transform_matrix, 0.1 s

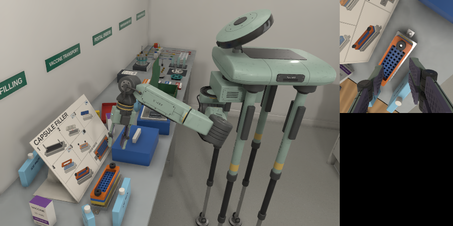R 673 252 199, 22 15 -96, -93 -26 -25, 40. Base. Camera 585 1128 820, -12 -87 -48, -99 10 6
matrix: 0.293 -0.930 0.221 0.673 -0.953 -0.265 0.151 0.252 -0.082 -0.255 -0.964 0.199; gripper: 0.040
base: 0.000 0.000 0.000

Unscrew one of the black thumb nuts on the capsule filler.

matrix: -0.141 -0.979 0.148 0.684 -0.983 0.157 0.099 0.249 -0.121 -0.132 -0.984 0.185
